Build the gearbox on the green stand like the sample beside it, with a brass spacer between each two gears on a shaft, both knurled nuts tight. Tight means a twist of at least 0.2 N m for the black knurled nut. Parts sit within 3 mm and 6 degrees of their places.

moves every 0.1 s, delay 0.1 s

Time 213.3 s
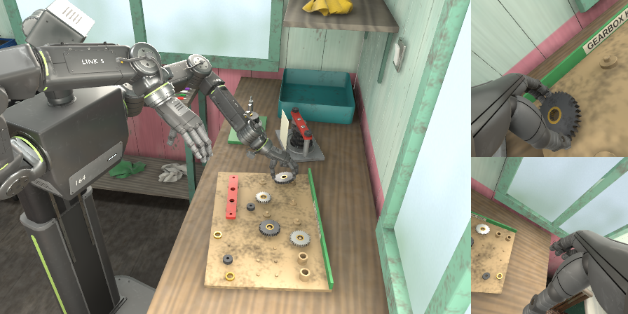C535 R474620426500600500589500454081t513490603i518589604m503590605r489590602l476588586e395567386 L543716524520597487404522515060t512497605i520424606m505424605r492466550l482467545e463638574

L499498500
L498494500t503458490i498522498m500522495r500499499l500499499
L498488500
L498479501
L496470507
L493462518501500501500t503458491r500499499l500499500
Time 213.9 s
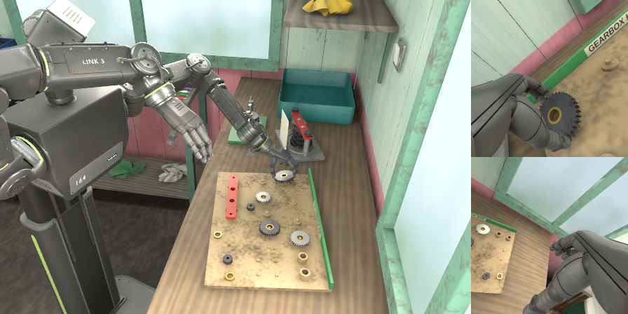C535 R474620426500600500589500454081t513490603i518589604m503590605r489590602l476588586e395567386 L543714524520597487404522516060t512497605i520424606m505424605r492465548l482466543e462637575

L489460531501500502500
L486463545502500503500t503460492i498521499m500521496
L484469555502500504500r499499500e463484518
L482475561502500504500
L481478563502500503500t503459491i498521498
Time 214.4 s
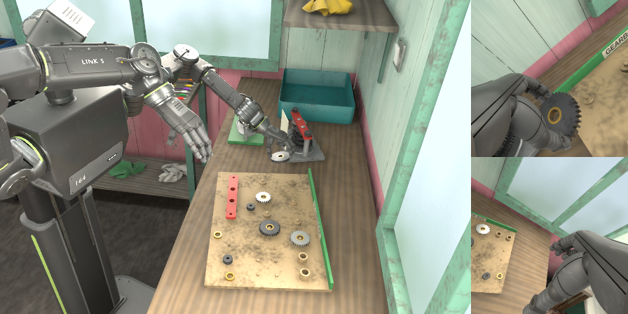C535 R474620426500600500589500454081t513490603i518589604m503590605r489590602l476588586e395567386 L540701535517598489403519516060t512497605i520424606m505424605r492464547l482465543e450631582

L481480564503499503500t504458490i498522498m500522495
L480481565503499503500
L481480565503499504500
L481480565502500504500t503459491m500521496e472496506
L481481564502500504500t502460492i499521498m500520496
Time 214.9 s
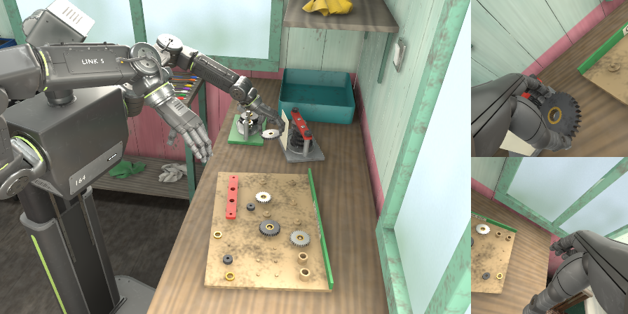C535 R474620426500600500589500454081t513490603i518589604m503590605r489590602l476588586e396567386 L532693564512599492402513515060t513497605i520424606m505425605r491464547l482465543e436623586

L480482564502500504500t502463493i499519499m500519497
L480484564503500504500t502464494
L480487565503499504500t502465494i498518499m500518497
L480492565503499503500t502466495
L480498566503499503500t502464494i498519499m500519497
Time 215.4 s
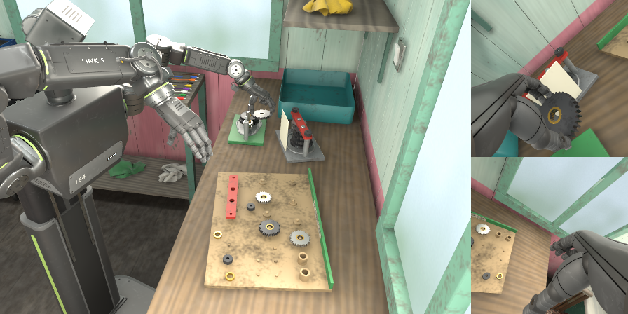C535 R474620426500600500589500454081t513490603i518589604m503590605r489590602l476588586e396566386 L524686590506600496401507515061t513497605i520424606m505425605r491464547l482465543e427625588

L480502565503500503500t502461492i498520498m500520496
L482504559503500503500t503460492i498521499
L484504551502500503500t503459492m500521496
L487505539502499503500t502460492
L491506526
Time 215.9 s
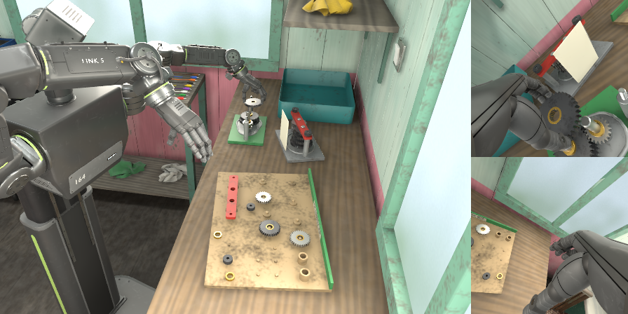C535 R474620426500600500589500454081t513490603i518589604m503590605r489590602l476588586e396566386 L517687616502600498401502514060t513497605i520424606m505425605r491464547l482465543e429630588

L494506515t503458491i499522498
hold
L498501503501500500500
hold
hold
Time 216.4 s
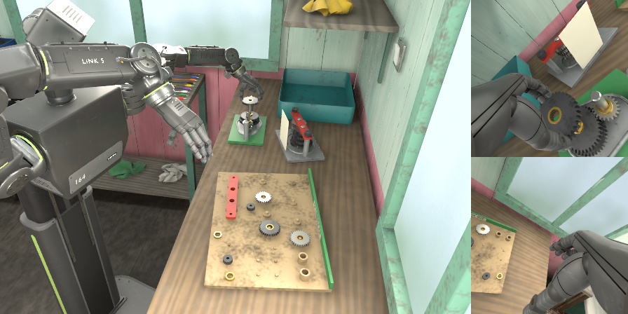C535 R474620426500600500589500454081t513490603i518589604m503590605r489590602l476588586e396566386 L515690623500600500401500514060t513497605i520424606m505425605r491464547l482465543e432632587

L498498499
hold
L498500499t502459491i498521498
L498501499
L498502499
L498502499
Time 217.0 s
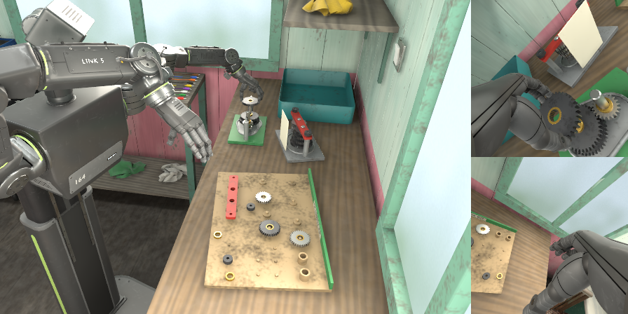C535 R474620426500600500589500454081t513490603i518589604m503590605r489590602l476588586e396566386 L515691623500600500401500514060t512497605i520424606m505425605r491464547l482465543e432633587

L499502499t504460492
L499502499
L499503499
L498504499
L498505499
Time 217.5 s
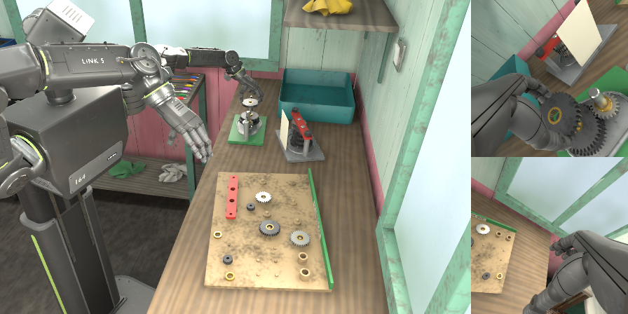C535 R474620426500600500589500454081t513490603i518589604m503590605r489590602l476588586e396566386 L515693623500600500401500514060t512497605i520424606m505425605r491464547l482465543e433633587

L498504499
hold
hold
L499499499
hold
hold
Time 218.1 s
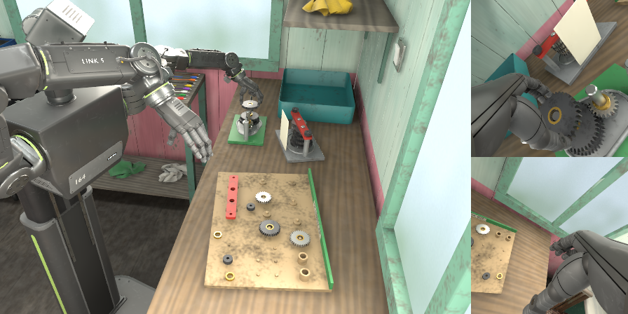C535 R474620426500600500589500454081t513490603i518589604m503590605r489590602l476588586e396566386 L515694623500600500401500514060t513497605i520424606m505425605r491464547l482465543e433634587

hold
L498504499t503461492m501520496
L497511499
L497518499
L497520499
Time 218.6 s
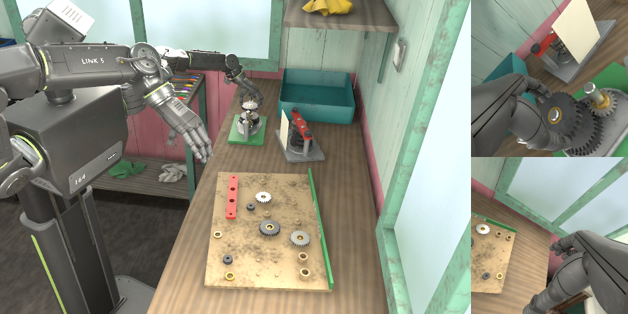C535 R474620426500600500589500454081t513490603i518589604m503590605r489590602l476588586e396566386 L515697623500600500401500514060t513497605i520424606m506425605r491464547l482465543e433635587

L498518499i497520498
L498514499
hold
hold
L498499499t503462493i498519499m500519496
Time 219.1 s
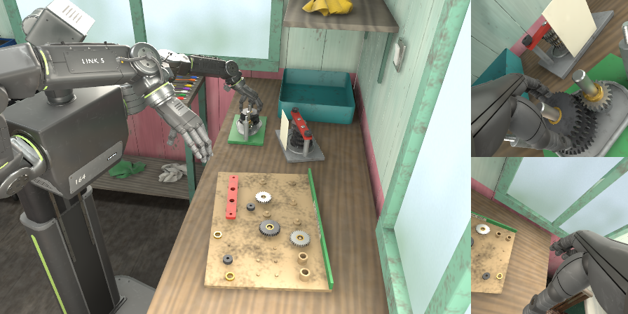C535 R474620426500600500589500454081t513490603i518589604m503590605r489590602l476588586e396566386 L515704623500600500401500514061t513497605i520424605m506425605r491464547l482465543e435638586

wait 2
Lt502471497i498514500m500514498
Lt500490500i499505500m500505499
L499497499t500501500i500499500m500499500
L499495499t500501500i500499500m500499500
L499486499t500501500i500498500m500499500
L498476499t500501500i500498500m500498500
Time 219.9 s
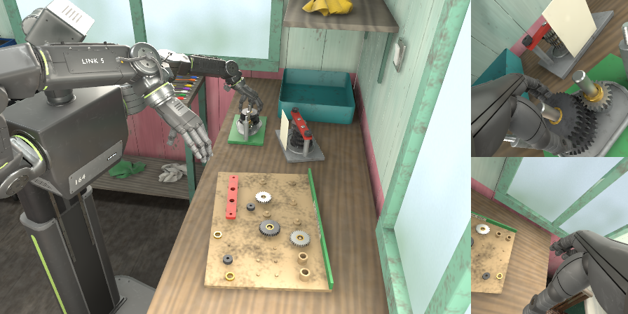C535 R474620426500600500589500454081t513490603i518589604m503590605r489590602l476588586e396566386 L515704623500600500401500514065t512500604i520423605m506423605r491464547l482465543e435638586

L498465496t500505500i500495500m500495500r500501501l500501501
L498459491t500509499i500493500m500490500r500500503l500500502
L500464480i500495500r500502505l500501503
L501473467i500496499r500501503l501502505
L502485453r501502503
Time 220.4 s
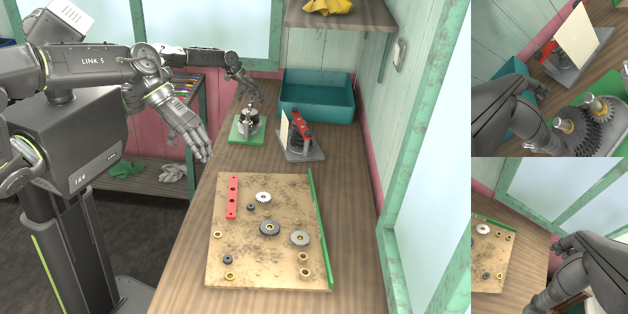C535 R474620426500600500589500454081t513490603i518589604m503590605r489590602l476588586e396566386 L515690619500600500401500514081t512508604i520415605m506413605r491465551l481465545e430632587

L502492442r500501503l500500502
L503497433500501500500i500499500l500500501
L503498428r500500502l500500501
L504499426
L504500425499501500500
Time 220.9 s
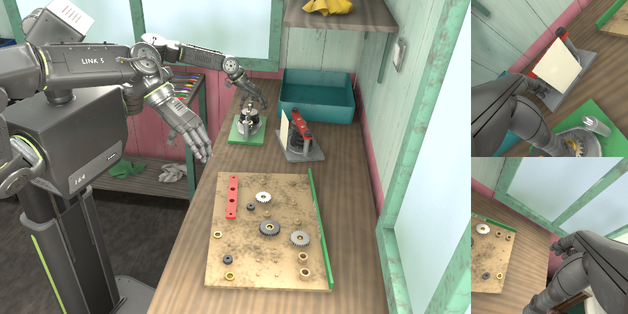C535 R474620426500600500589500454081t513490603i518589604m503590605r489590602l476588586e396566386 L516688595500600501401499514081t512509604i520412605m506413605r492467555l482467549e424624588

L503503425l501500501
L503506425r500500501
L503510426
L503513426499501499500
L503515427
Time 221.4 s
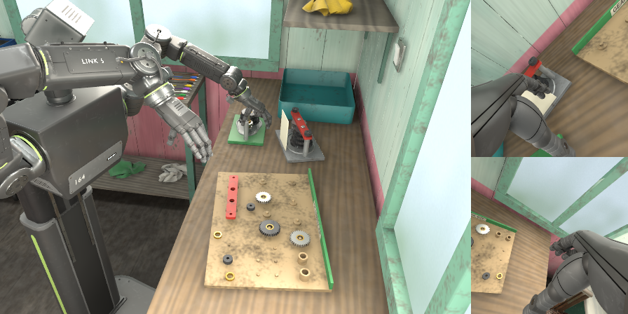C535 R474620426500600500589500454081t513490603i518589604m503590605r489590602l476588586e396566386 L518690566499600501401499515081t512509604i520412605m506413605r492467556l483467550e428616586

L504517427499501500500
L504517428
L504517428
L504517428499501499500
L504516427
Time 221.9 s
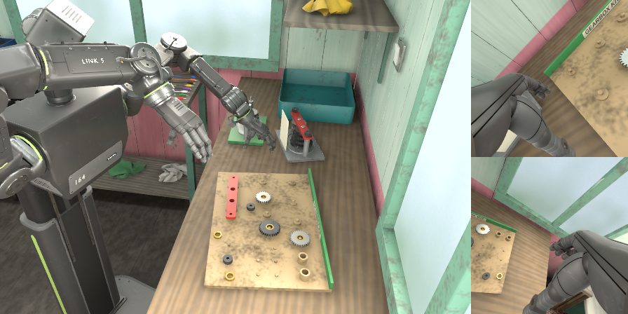C535 R474620426500600500589500454081t513490603i518589604m503590605r489590602l476588586e396566386 L520697537499600501401499516081t512509603i520412605m506413605r492467556l483467550e442623584

L504516428
L503516429
L503516433
L502515439
L501511451
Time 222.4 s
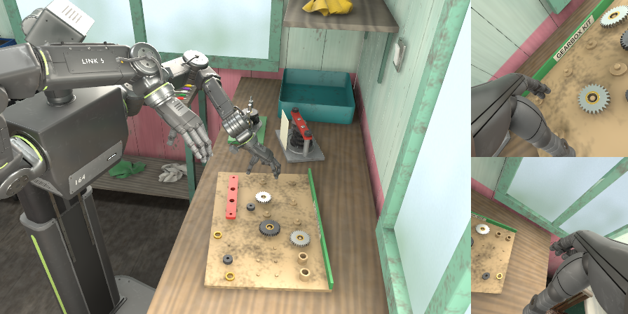C535 R474620426500600500589500454081t513490603i518589604m503590605r489590602l476588586e396566386 L523704508500600500401500517081t512509603i520412605m506413605r492467556l483467550e461635576

L501508464
L500504478
hold
hold
hold
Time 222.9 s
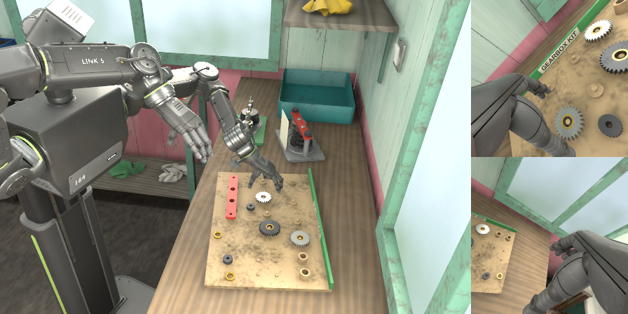C535 R474620426500600500589500454081t513490603i518589604m503590605r489590602l476588586e396566386 L523707497500600500401500517081t512509603i520412605m506413605r492467556l483467550e470642568

hold
L498506499t500492501i500507501m500506500
L498513499i500512501m500512500
L498519499t500493501i500505500
L498521499t500495500i500503499m500505500
L498519500t500496500i500502500m500502500
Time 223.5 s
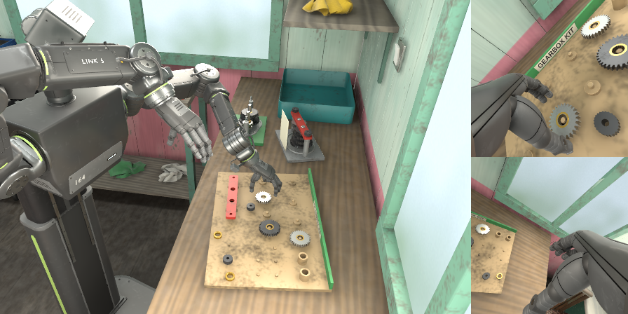C535 R474620426500600500589500454081t513490603i518589604m503590605r489590602l476588586e396566386 L523711496500600500401500517066t512501605i520421606m506423605r492467556l483467550e470644567

L498516500t500491501i500504501m500505500r500500499l500500499
L498510500t500499500i500502500m500501500r500499500l500501500
Lt500493500i500504500m500503500r500500499l500500499
Lt501485499i499508500m499507499r500500498l500500498
Lt500502500i500499500m500498500r500500501l500500501
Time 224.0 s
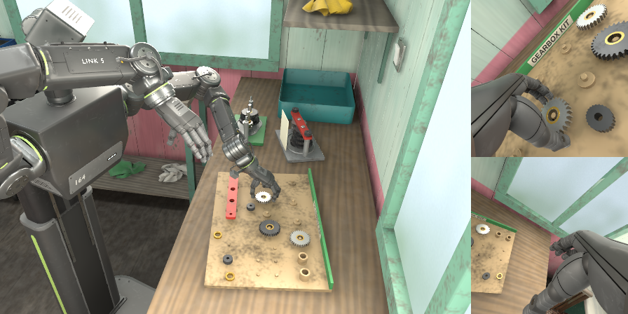C535 R474620426500600500589500454081t513490603i518589604m503590605r489590602l476588586e396566386 L523717496500600500401500517054t513493605i520426606m506427605r492466555l482467550e471646566

Lr500500501l500500501
Lt500511499
Lt500502499i500500499m500502500
L499498500500501500500t500493500i500507500m500509500
Lt500488500i500512500m500512500
